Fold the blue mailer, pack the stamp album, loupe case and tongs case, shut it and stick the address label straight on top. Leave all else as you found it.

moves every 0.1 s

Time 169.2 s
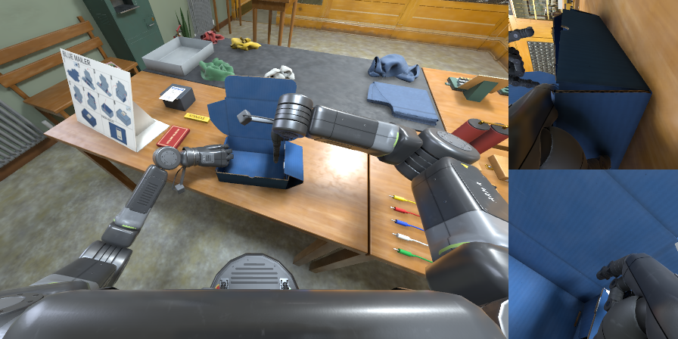C555 R515605345500600500514500599072t515488623i515605624m506543574r490540567l479539559e588571305 L470631353528567568404517522006t515476623i521456623m505455625r488454621l473450609e404621260 E500553

R503508499500501500500t500507502i500492502
R506516498499502500500t500512502i500487502
R511522497499502501500t500515501i500484501
R514523497500502501500t500511500
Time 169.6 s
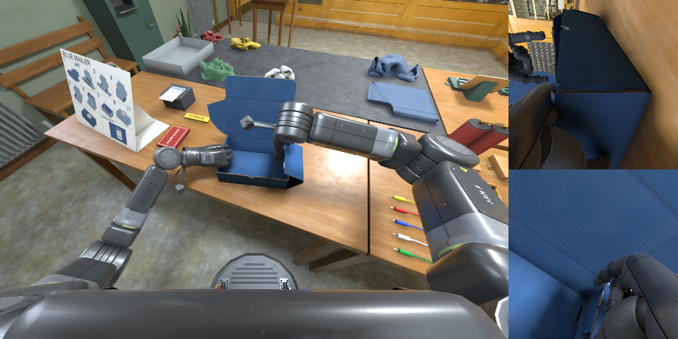C555 R518611345500600499515501599053t515499625i516592626m506543574r490540567l479539559e590574303 L471631353528567568404517522006t515476623i521456623m505455625r488454621l473450609e404621260 E500553

R517517497500502500500t500507499i500497499
R517509497i500499500
R517503498t500503500i500495500r500500499
R516502498t500501500i500499500
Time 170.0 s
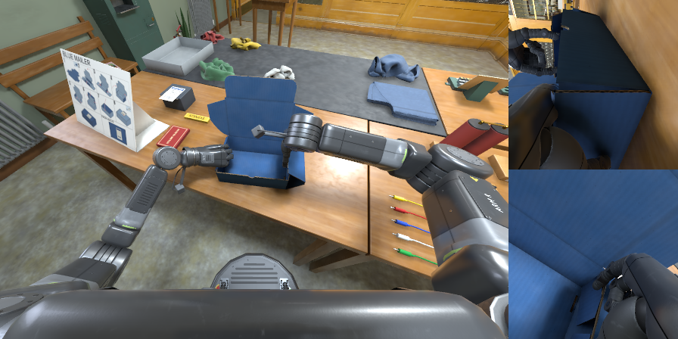C555 R525616344500600499517501599043t515507624i516587625m506543574r490540566l479539559e596576298 L470631353528567568404517522006t515476623i521456623m505455625r488454621l473450609e404621260 E500553

R513501499e512496493
R509501499
Ri499501500 Li499503499
hold
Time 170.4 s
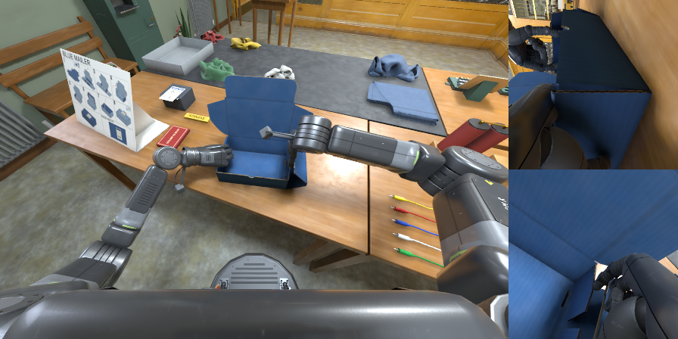C555 R529616343500600499517501599043t515507624i515587625m506543574r490540566l479539559e600575296 L470631353528567568404517522006t515476623i521456623m505455625r488454621l473450609e404621260 E500553

Li499504498l501501499
Lt502491498
hold
R500500500500498500500 L500504499l500499500
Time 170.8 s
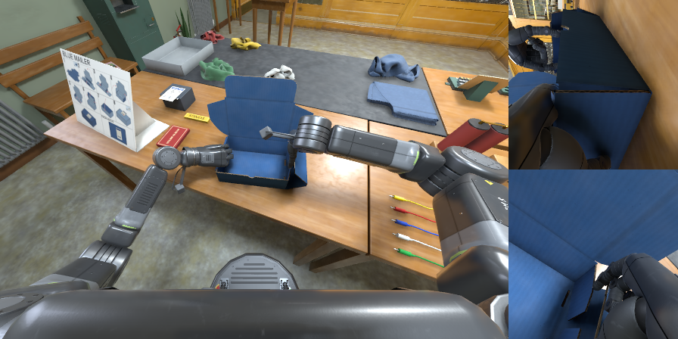C555 R528616343500600499517501599043t515507624i515587625m506543574r490540566l479539559e600575296 L470631353528568568404517522006t515476623i520456623m505455625r488454621l474451609e404621260 E500553

R500500500501494500500 L500502499
R500502500500494500500
R499504500500496500500 Ll499500500
R500505500
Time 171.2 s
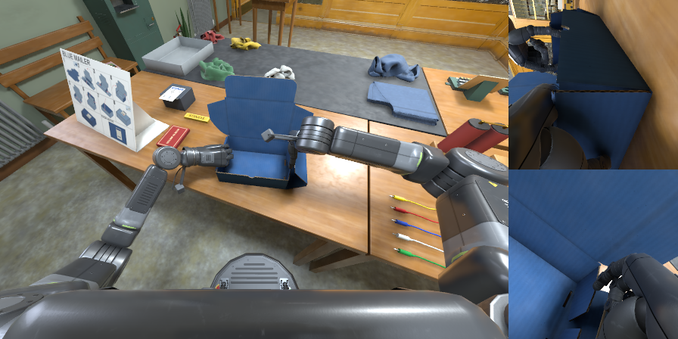C555 R528617343500600500510500599043t515507624i515587625m506543574r490540566l479539559e601575295 L470631352528567568404517522006t515476623i520456623m505455625r488454621l473450609e404621260 E500553

R500505499
R500505499 L500502499
R500505499i501500500
Rt500499500
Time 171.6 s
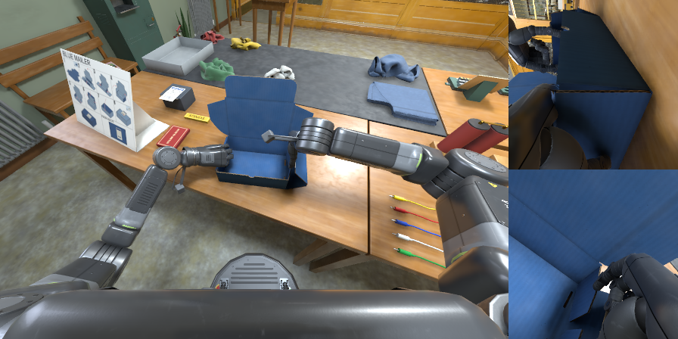C555 R528617343500600500510500599043t515507624i514587625m506543574r490540566l479539559e602575295 L471631353528567568404517522006t515476623i520456623m505455625r488454621l473450609e404621261 E500553

Lt501491499
hold
Rt500503500i500496500 Lt501491498
R500507499t500505500i500494500
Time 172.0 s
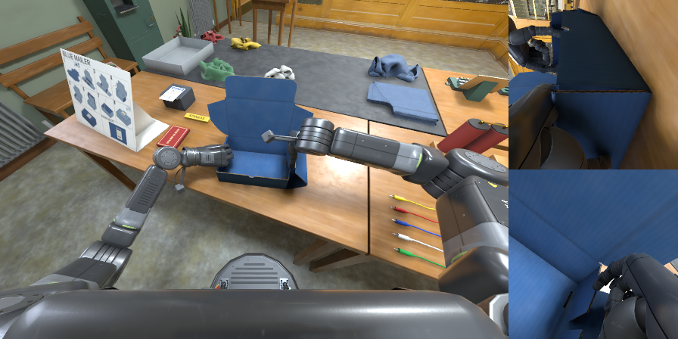C555 R528617344500600500510500599042t514507624i515586625m506543574r490540566l479539559e602575295 L471631353528567568404517522006t515476623i520456623m505455625r488453621l473450609e404621260 E500553

R500509499
R500510498t500505500i500493500
R501512498t501505501
R501512498t501502501i500498501
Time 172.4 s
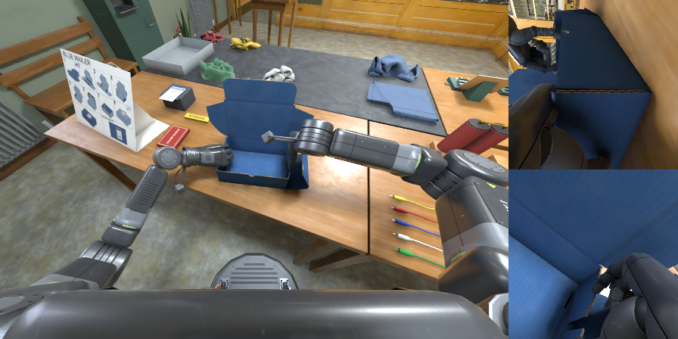C555 R528618344500600501510499599036t513511624i514581625m506543574r490540566l479539559e602576295 L471631353528567568404517522006t515476623i520456623m505455625r488453621l473450609e404621261 E500553

R501512498t503515499i502485499m500500498r500500499l500500499 L500502499
Rt504527495i504474495m500500497r500500497l500500497
Rt504531493i504471493m500500497l501500497
Rt500490501i499509501m500500502r500500501l500500502 Lt500491498i500503499
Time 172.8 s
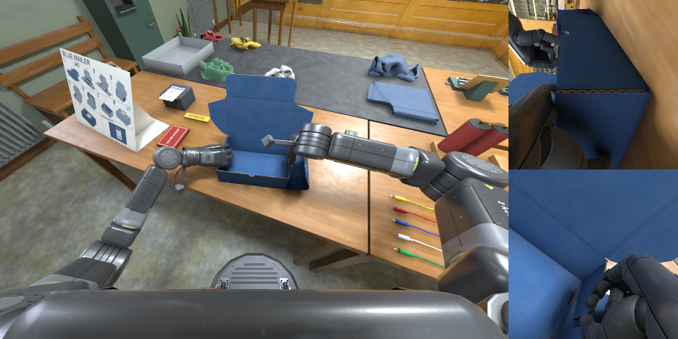C555 R528621343500600500510500600000t517538620i518555620m506543571r490540563l479539557e602577294 L471631352528567568404517522006t515476623i520456623m505455625r488454621l473450609e404621260 E500553

Rm500500502l500500502
Rm500500502
Rt499491501i499506501l500500501
Rt499495500
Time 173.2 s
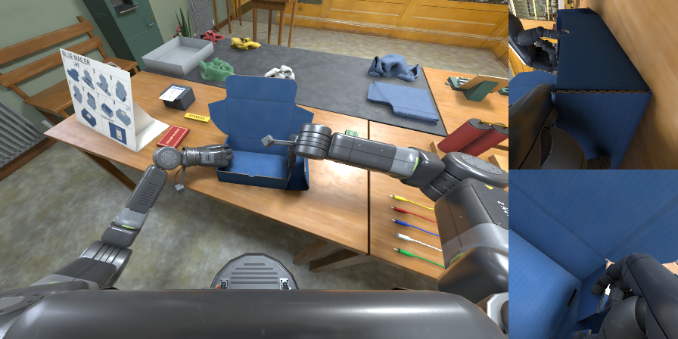C555 R528621343500600500510500599031t516515624i515580625m506543574r490540566l478539559e602577294 L471631352528567568404517522006t515476623i521456623m505455625r488453621l473450609e404621260 E500553

L500499500500500500500
hold
hold
Rt499499501
hold
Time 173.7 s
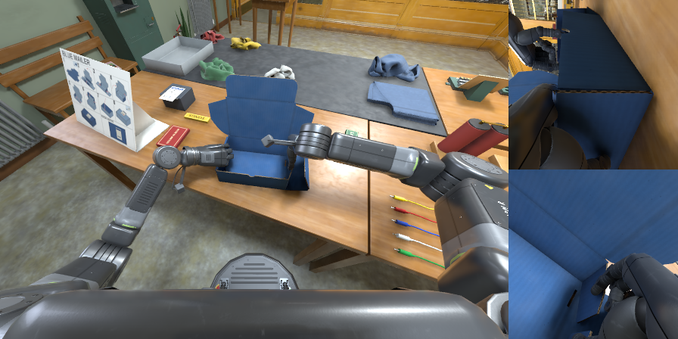C555 R528621343500600500510500599033t515513625i515579626m506543574r490540566l478539560e602577294 L471631352528568568404517522006t515476623i521456623m505455625r488453621l473450609e404620261 E500553

hold
Rt499500500
hold
R500499499
Rt499500500
hold
Rt498501500
Rt498501499
Rt499501499 L500502499
L500505499
L500507499
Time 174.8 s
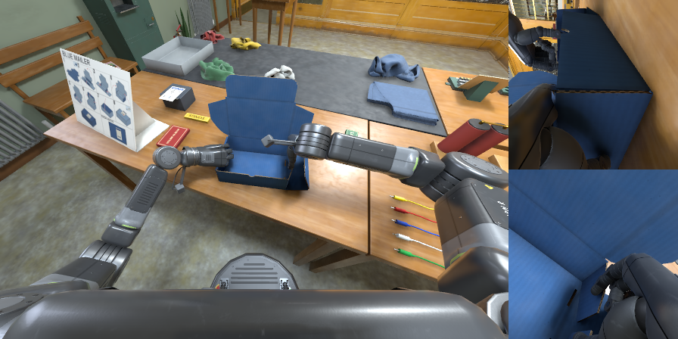C555 R528621343500600500510500599031t515515624i515579626m506543574r490540566l478539560e602577294 L471631352528568568404517522006t514476623i521456623m505455625r488453621l473450609e404620260 E500553

Rt499499500 L500510499
L500512499
R500500500 L500514499t502492499i499505498r500501499
Rt500499501 L500515500
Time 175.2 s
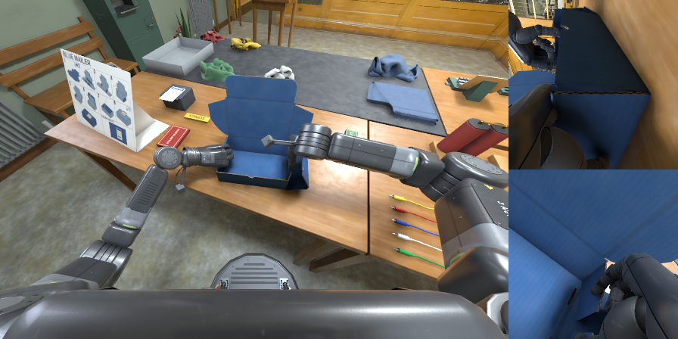C555 R528621343500600500510500599032t514514624i515579626m506543574r490540566l478539560e601577294 L470632353528568568404517522006t513476623i521456623m505455625r488453621l473450609e404621261 E500553

Rt501500501 L500516500
Rt501500500 L499516500r500501500
L499516500
hold
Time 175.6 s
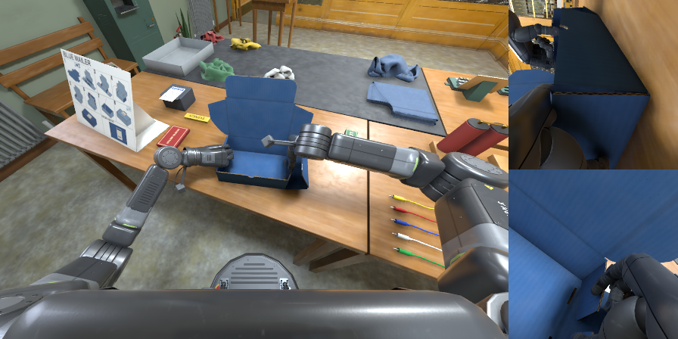C555 R528621343500600500510500599032t515514624i515579626m506543574r490540566l478539560e601577295 L470632353527569567404517521006t513476623i521457623m505455625r487453621l473450609e404620262 E500553

hold
R498495501500501500500t500498500i500502500
R498491500500502500500t500493500i500507500
R498489500t500491500i500508500
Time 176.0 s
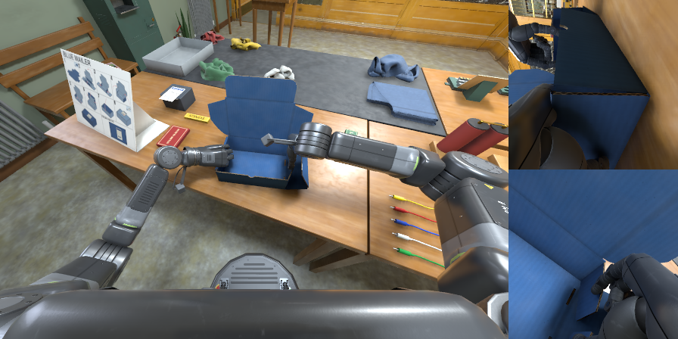C555 R528619343500600500512500599036t515512624i515582626m506543574r490540566l478539560e601577295 L470632353527569567404517521006t512476623i521457623m505455625r487453622l473450609e404620262 E500553

R499490501i500506500
R501492501
hold
R501498501
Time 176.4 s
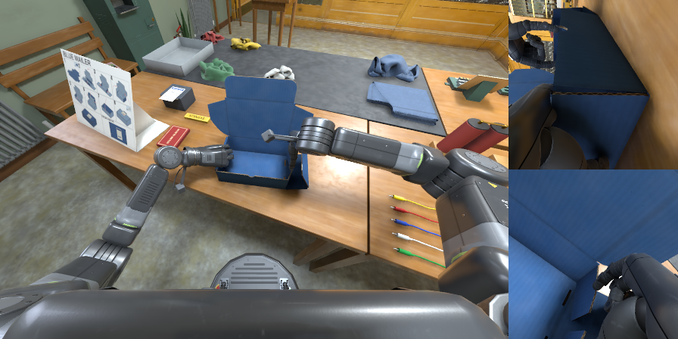C555 R529616342500600500512500599045t515505624i515588626m506543574r490540566l478539560e601575295 L470632353527569567404517521006t512476623i521457623m505455625r487453622l473450609e404620262 E500553

hold
hold
R499500502
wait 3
R499501503
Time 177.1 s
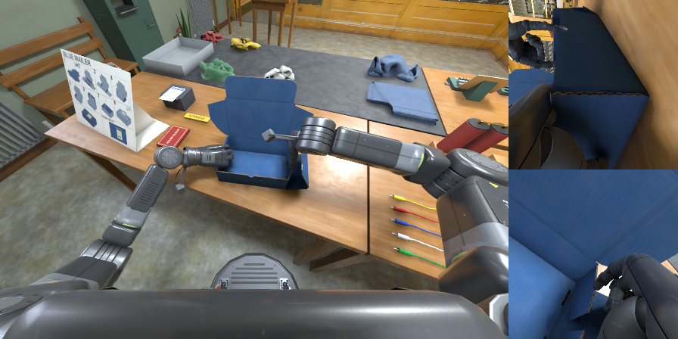C555 R529616343500600500512500599045t515505624i515588626m506543574r490540566l478539560e602575295 L470632353527569567404517521006t512476623i521457623m505455625r487453622l473450609e404620262 E500553

hold
hold
R499500502
hold
hold
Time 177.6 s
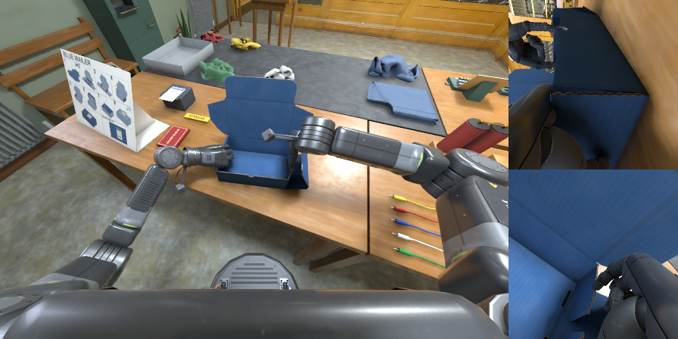C555 R529616343500600500512500599045t515505624i515588626m506543574r490540566l478539560e601575295 L470632353527569567404517521006t512476623i521457623m505455625r487453622l473450609e404620262 E500553

R501500501500498500500 L500512500
R503501501500497500500 L500509500
R503503501 L500506500
R501505501 L499503500
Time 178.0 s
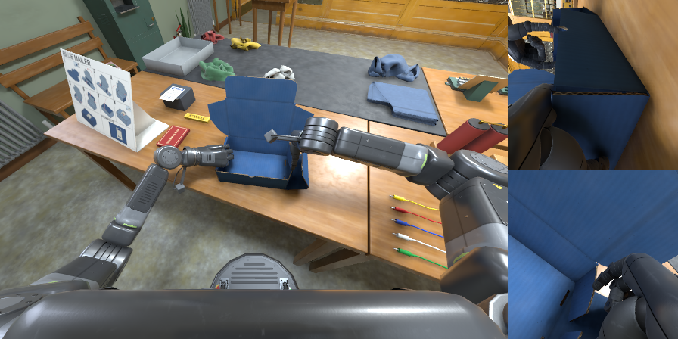C555 R530617343500600500509500600045t515505624i515588626m506543574r490540566l478539560e603575294 L471632353527569567404517521006t513477623i521457623m505455625r487453622l473450609e404620261 E500553

R499506500 L499502500
R499505500 L500501500
hold
hold
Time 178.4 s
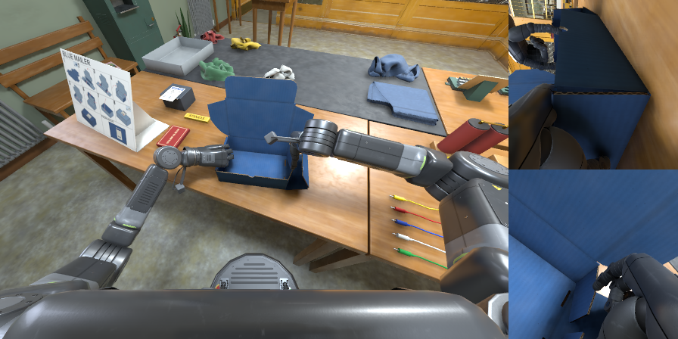C555 R530617343500600501509499600045t514505624i515587626m506543574r490540566l478539560e603576293 L471632353527569567404517522006t514477623i521456623m505455625r487453622l473450609e404620261 E500553

R499505499t501504500i501499500
R498506499499501500500t501506500i501497500
R497507500t501506500i500496500 Lt501491498r501502499
R497508500499502499500t501505500i500496500
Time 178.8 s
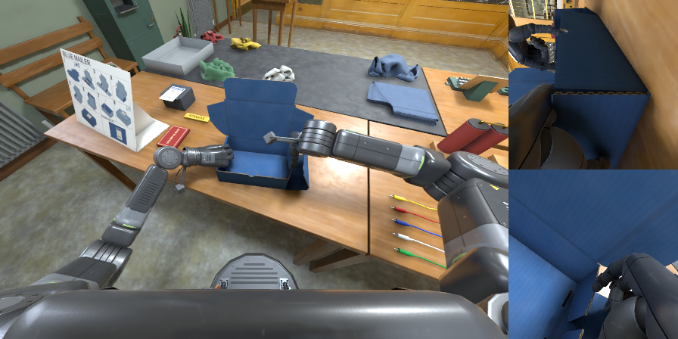C555 R529618343499600501510499599040t514508624i515584625m506543574r490540566l478539560e602576294 L471632353528568568404517522006t514477623i521456623m505455625r488453621l473450609e404620261 E500553

R497508500499502499500t502514499i501487499m500500499r500500499l501500499 L499503500
R497508500499502500500t503528496i503474496m500500497r500500497l501500497 L500506500r500501499
R498507500499502500500t504532494i503470493 L500508500
R498506499t500492501i499509501m500500502r500500502l500500501 L499511499
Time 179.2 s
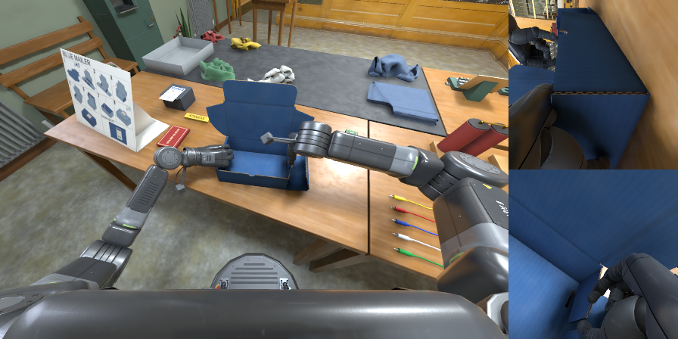C555 R528620343500600500513500599003t516533621i517560622m506543571r490540563l479539557e601577295 L471632353528568568404517522006t513477623i521457623m505455625r488453621l473450609e404620261 E500553

R499501500500501500500t499479504m500500502r500500502l500500502 L499513499
R499500500t499479503m500500502r500500502 L499514500t503491499
Ri500508500l500500501 L499500501500500500500
Rt499496500i500504500
